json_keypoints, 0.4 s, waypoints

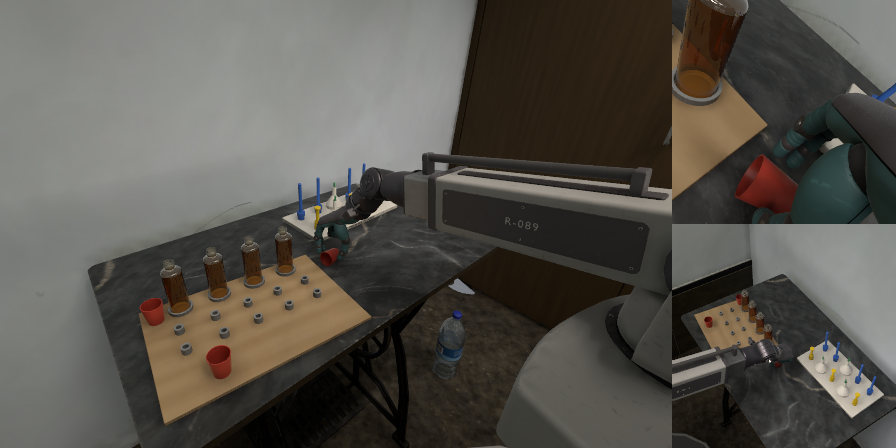R 640 173 27, -7 10 -99, 91 42 -2, 45, tips 15 17 122, 24 78 123, 6 77 123, -8 32 78, -18 32 70. Base. Camera -5 488 499, 78 -40 -48, -45 -89 1
{"arm": {"points": [647.7, 161.1, 146.0, 610.3, 159.3, 27.4, 669.4, 186.5, 26.3], "thumb": [14.8, 17.4, 121.9], "index": [23.9, 77.6, 123.1], "middle": [6.5, 77.3, 122.6], "ring": [-8.4, 31.6, 78.3], "little": [-17.9, 32.4, 70.3]}, "base": [0.0, 0.0, 0.000]}

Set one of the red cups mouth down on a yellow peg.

{"arm": {"points": [671.8, 107.1, 121.0, 611.9, 155.3, 23.3, 670.5, 183.8, 23.2], "thumb": [14.7, 17.4, 121.9], "index": [23.9, 77.7, 123.0], "ring": [-8.4, 31.2, 77.2], "little": [-18.3, 31.9, 70.2]}, "base": [-0.1, 0.0, 0.000]}
